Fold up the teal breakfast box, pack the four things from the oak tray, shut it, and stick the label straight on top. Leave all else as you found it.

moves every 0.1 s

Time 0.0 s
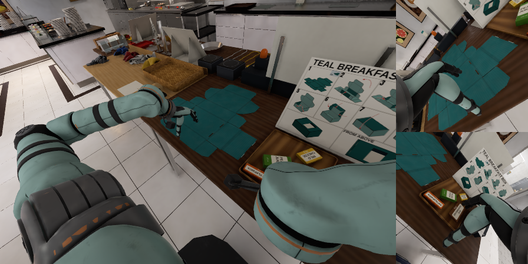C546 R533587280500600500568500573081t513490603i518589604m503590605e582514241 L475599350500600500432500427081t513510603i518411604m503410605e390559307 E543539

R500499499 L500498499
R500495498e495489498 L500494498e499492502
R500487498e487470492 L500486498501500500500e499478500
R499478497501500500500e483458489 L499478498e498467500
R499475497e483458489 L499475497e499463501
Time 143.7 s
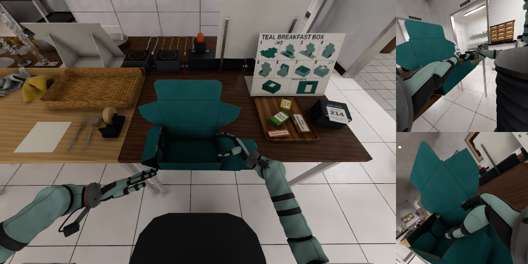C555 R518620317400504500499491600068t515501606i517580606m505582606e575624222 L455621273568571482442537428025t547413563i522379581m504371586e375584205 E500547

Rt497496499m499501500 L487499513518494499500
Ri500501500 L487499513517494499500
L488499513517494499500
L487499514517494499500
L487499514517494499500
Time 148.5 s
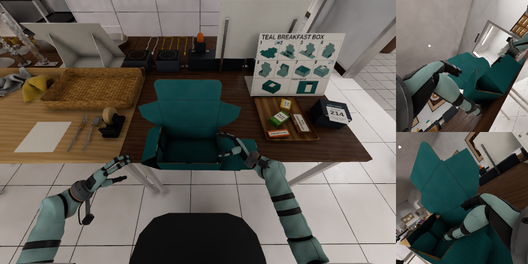C555 R518620317400504500499491600070t516500606i517581606m505582605e574624223 L437621294567550555461586468081t512511603i518411604m504410605e406610194 E500547

Rt497502500i500499500
Rt497499500
Ri500501500
Rt497497499i500502500m499500500
hold
L502499502501501500500t500489501i500509501m500506500
Rt497498500i500501500 L503499506t500484501i500515501m500512500
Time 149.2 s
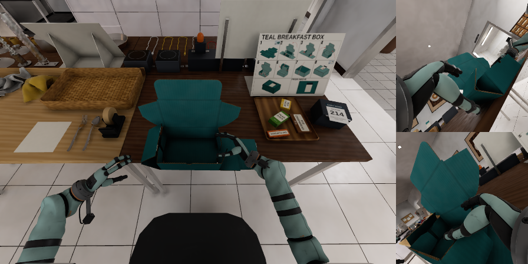C555 R518620317400504500499491600071t516499605i518582606m505582605e575624223 L437621295567550555461587469078t513506604i518416605m504413605e406611195 E500547

Rt497498500m499501500 L505500510501502499500t500484501i500515501m500512500
L507501513501502499500t500492500i500511500m500512500
Ri500499500m499500500 L509501516501503499500t500494500i500505500m500505500
Rt497503500i500497500m499499500 L510501519501503499500i500503500m500505500
Rt497504500m499498500 L509502519501503499500m499500500
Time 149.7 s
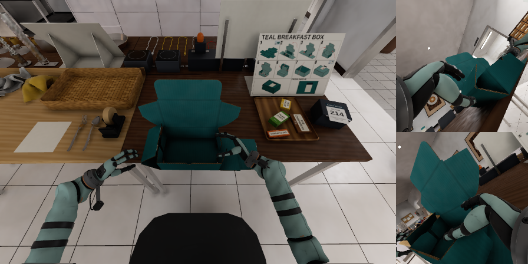C555 R518620317400505500499491600070t516499606i518580606m505582605e575624222 L441622303571547552462588472052t513492604i518429605m504426605e406614204 E500547

L508501516501503499500t500493500i500504500m500502500
Rt497500500m498500500 L507500513501502499500t500499500i500501500m500502500
Rt497498500i500501500 L505500509501501499500m500504500
Rt497497500i500502500 L508500507500503500500m500503500
Rt497497499 L516499508500507501500i500499500
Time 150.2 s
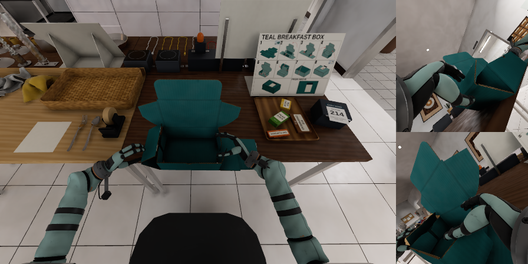C555 R518620317400505500499491600070t515499606i518581606m505582605e574624223 L446623310575545548462589476047t512490604i518431605m503430605e406617213 E500547

Rm499501500 L518498508500509502500
L515497507499509503500
L511495505497508505500
L509494504497508506500
Rt497498500i500501500 L508494503498508506500
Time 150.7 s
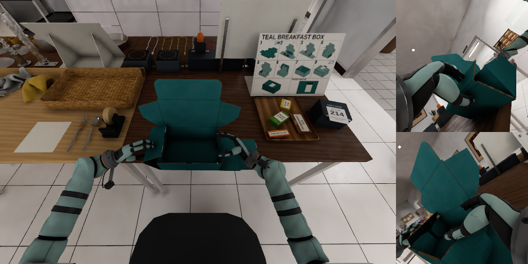C555 R518620317400505500499491600071t516499605i518582606m505583605e575624222 L453622313578553534451585480048t512491604i518430605m503430605e401616223 E500547

L508495504497508506500
L508495504497507506500
Rt497500500i500499500 L508495503498507507500t500500501
Rt497503500i500497500m498499500 L508496503498506508500
Rt497505500i500497500 L508496503498506508500
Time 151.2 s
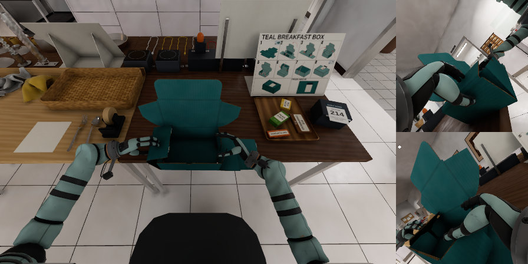C555 R518620317400505500499491600070t516499606i518581606m505583605e575624222 L457621314574564521438577483049t512492605i518430605m503430605e395612233 E500547

Rt497504500 L508496503498506508500t501499500
Rt497501500 L508496503498506508500
Rt497498500i500501500 L508497503499506508500
Rt497497500i500502500m499500500 L508497503499506508500
Rt497497499 L508497503498506508500t500498499
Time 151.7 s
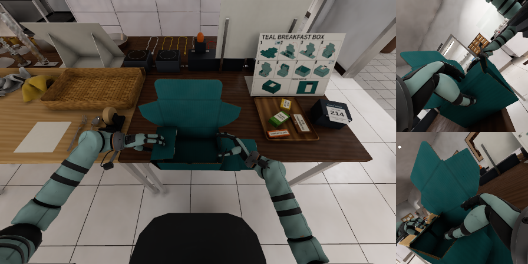C555 R518620317400505500499491600070t515499606i518581606m505582605e575624222 L461620316565575511425566489050t514492605i518430605m503430605e391607242 E500547

L507498502499505508500t499498499
Rt497498499i500501500 L507498501499504509500
L508498501499505509500t499498500
Rm499501500 L508499502499505509500
Rt497498500 L507499502499505509500
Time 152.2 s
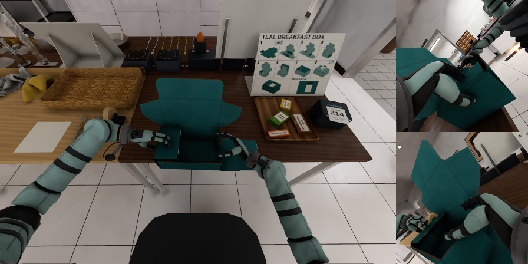C555 R518620317400505500499491600072t516498605i518582606m505582605e575624222 L464621317552586504415552495049t513492604i518430605m503430605e389602252 E500547

L507499501500504509500
L506499500500503509500t499498500
Rt497500500 L505500500500502510500
Rt497503500i500498500m498499500 L504501500500502511500
Rt497504500i500497500 L503501500500501512500t499498500
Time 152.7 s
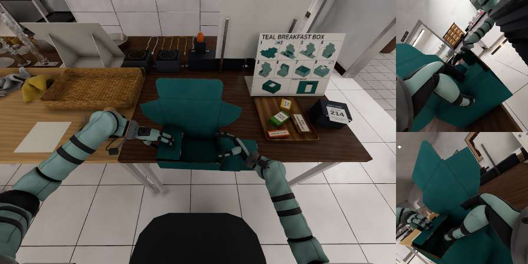C555 R518620317400505500499491600071t516499606i518581606m505583605e575624222 L466622317535594501406535499048t512491604i518430605m503430605e388596260 E500547

L503501500500501512500
Rt497501500 L503501499500501512500
Rt497498500i500501500 L503501500500501512500
Ri500502500 L503501500500501511500
Rt497497499m499500500 L503502500500501511500t500499501
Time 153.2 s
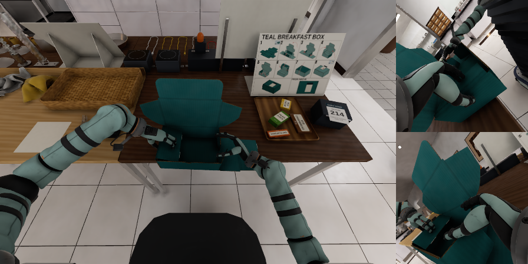C555 R518620317400504500499491600070t515499606i518581606m505582605e574624222 L467623317513599501401513501048t512491604i518430605m504430605e388591267 E500547

Ri500502500 L503502499500501511500
L503501499500500510500t501499500
Rm499501500 L502500500500500507500t501499500
Rt497498500
L501499499500500501500
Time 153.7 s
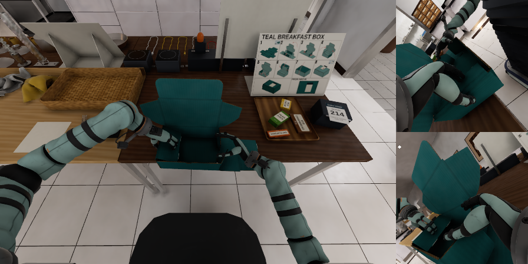C555 R518620317400504500499491600072t515498605i518583606m505583605e574623222 L467624317500600501400500501048t513491605i518430605m504430605e389587273 E500547

hold
hold
Rt497503500i500498500m498499500 L500500499t501500500
Rt497504500i500497500 L499505500500501500500t500501500i500505500
L498511502
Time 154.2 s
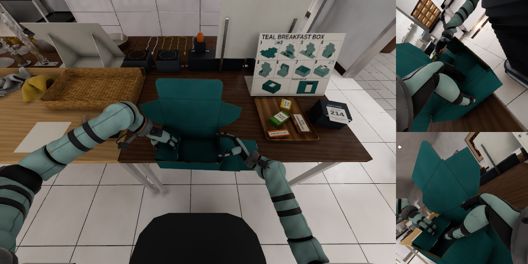C555 R518620317400505500499491600068t515500606i518580606m505582605e574624222 L467626318500600501400500502048t513492605i518432605m504430605e390588272 E500547

L497514502500502500500i500501500
Rt497498500i500501500 L497515502t500493500i500502500m500502500
Ri500502500m499500500 L497515502500501500500
Rt497497499 L497513501500501500500t500493499i500503500m500503500
L498507501t500494499i500505500m500504500
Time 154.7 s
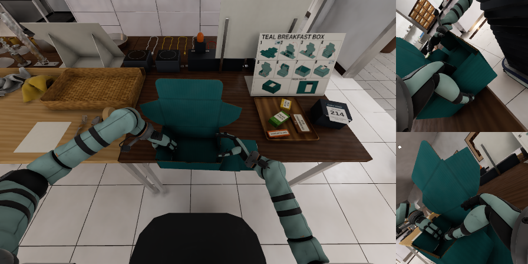C555 R518620317400504500499491600070t515499606i518582606m505582605e574624222 L465634319500600500400500505039t513485604i518435605m504433605e391591271 E500547

Rt498498499i500501500m499501500 L498501501t500495499i500506499m500505499
R500500499 L498499500t500496499
Rt497497500 Lt500496500i500505500m500504500
L498499500t500496499i500505499
Lt500495499i500506499m500503500
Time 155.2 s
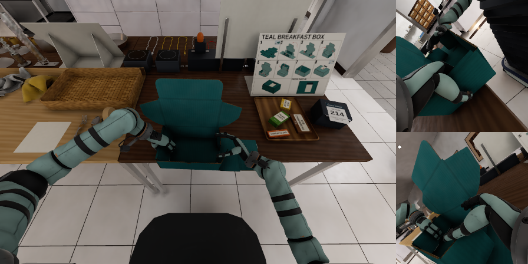C555 R518620317400504500499491600074t516497605i518582606m505583605e574624222 L464634319500600500400500505028t513479604i518440605m504438605e391591270 E500547

Rt497501500i500499500m498500500 L498499499t500494499i499507499m500504500
Rt497506500i500497500m498498500 L498499499t500494499i499507499
Rt497507501i500495501 L498499500t501493499i499507499m500504499
Rt497505500i500497500 Lt501492498i500507498m500504499
Rt497500500i500499500 L499499500t501492498i500507498m500504499
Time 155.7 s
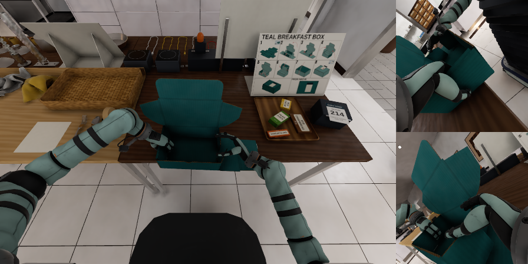C555 R518620317400505500499491600064t515503606i518578606m505581605e574624222 L463635319500600500400500505016t513473603i517446604m504444604e391591270 E500547

Rt498498499i500502500m499500500 Lt500491498i500507499m500504500
Rt498496499i500503500m499501500 L500499499t500491498i500507499m500503500
Rt498496499 Lt500490497i500507498m500503499
Rt497496499i500502499 L501498499t501488497i500508498m500504499
Lt501488496m500504499
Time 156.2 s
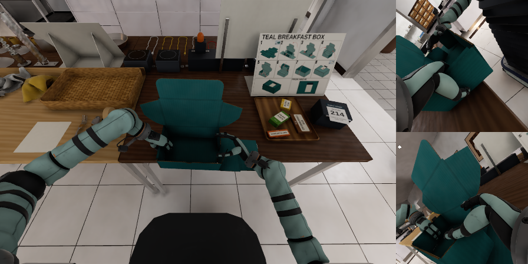C555 R518620317400505500499491600069t516500605i518581606m505582605e575624222 L463635319500600500400500505006t513469602i518451604m504449603e391591270 E500547

Rt497497500 Lt501487495i500507498m500504499
Lt501485494i499509497m500504499
Lt501484494i499510497
Rt497499499 L502501499t501483493i499511496m500504499
Rt497499499 L502503499t502481492i500512495m500505499
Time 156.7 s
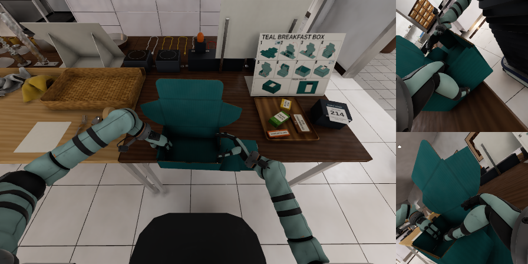C555 R518620317400505500499491600072t516498605i518582605m505582605e575624222 L463635320500600500400500505004t513469603i517452604m504451603e391591270 E500547

L502505499t502479491i500512495m500505499
Rm499501500 L501508499i499513495
L501510499t503477490
L501512499i499514494m500506498
L501512499t503476489i500515493
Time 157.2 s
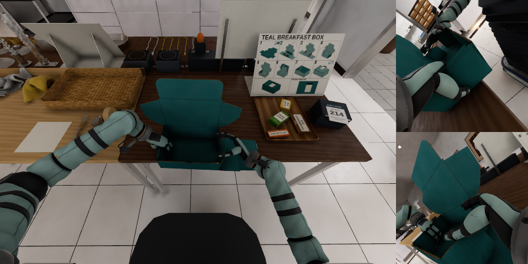C555 R518620317400504500499491600072t516498605i518582605m505583605e575624223 L463637320501600501400501504003t513469603i519454604m503453603e391592270 E500547

L501512499t504475488
L501512498t504474487i496515493
L500511498499501501500t503472486i493513493m501505497
hold
Lt504471485i497516492m501506497
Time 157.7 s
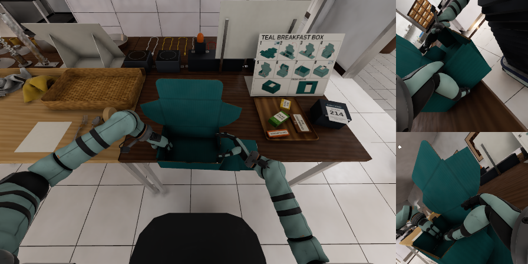C555 R518620317400504500499491600072t516498605i518582605m505583605e574624223 L463638320500600500400500505003t512470603i515454603m504453603e391593271 E500547

L500510499
L500510499500500500500
hold
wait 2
L499510498
L498510498
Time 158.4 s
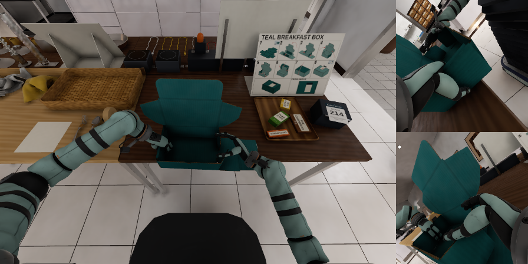C555 R518620317400504500499491600073t516498605i518582605m505583605e574624223 L463638320500600501400500504003t513469603i519454604m504453603e391593270 E500547

hold
L498510498
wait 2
L499510498
L500510498
L501510498
L502510498
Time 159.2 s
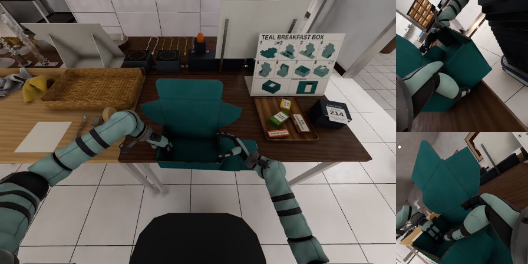C555 R518620317400505500499491600073t516498605i518582605m505583605e575624223 L463638320500600501400499504003t513470603i519454604m504453603e391593270 E500547

L503510498
L503510498
L503510498
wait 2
L502505498t502484494i498508496m500503499
L502501498t500499500i500500501m500500501
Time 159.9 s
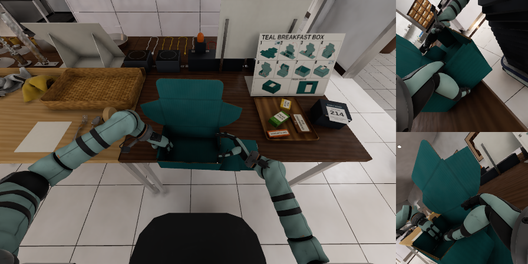C555 R518620317400505500499491600073t516498605i518582605m505583605e575624223 L463637320500600501400500505004t513471603i519455604m504454603e392592270 E500547

L501497499t500501500i500499500m500499500
L500494499t500501500i501498500m500498500
L500494499t500501499i501498499m500497499
Lt500502500i500498500m500497500
Lt500508500i500490501m500490501
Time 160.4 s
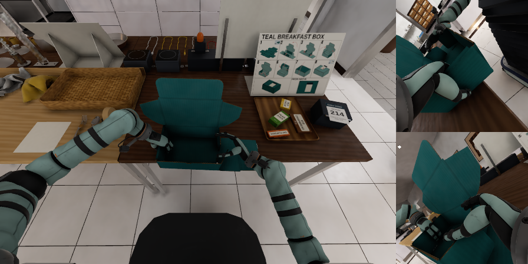C555 R518620317400505500499491600073t516497605i518582605m505583605e574624222 L463636319500600500400500505011t513474603i520451604m504450603e391591270 E500547

Lt500509501i499489501m500490502
L501499499t500507501i499490501
Li498495500m500496501
Lt500501500
Li499499500m500498500
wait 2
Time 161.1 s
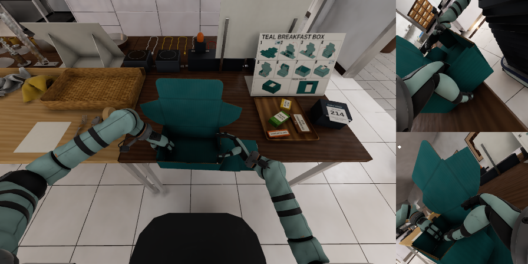C555 R518620317400505500499491600073t516497605i518582605m505583605e575624222 L463636319500600500400500505030t513482604i518440605m504440605e391591270 E500547

L500486500t500503500i500497500m500497500
L500472500t500509500i500491500m500491500
L499460500t500514500i500486500m500486500
L502454500t500517500i500483500m500483500
L515461501499500499500t500517500i500482500m500482500
